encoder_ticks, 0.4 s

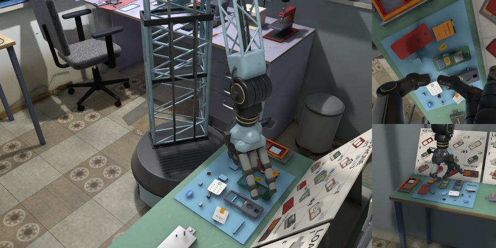R joints 7 70 9 88 -21 24 6, 756 -8 71, -1 0 -100, 99 16 -1, 14, tips 0 -20 158, 30 125 157, 0 17 160, -30 125 157. Torso joints 789. Camera 1421 -356 798, -77 20 -61, 26 97 0
2128,2850,2148,3048,1810,2317,2118,14,0,-20,158,30,125,157,0,17,160,-30,125,157,789

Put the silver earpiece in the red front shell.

2180,2864,2195,3022,1732,2347,1947,14,0,-20,158,30,125,157,0,17,160,-30,124,157,789
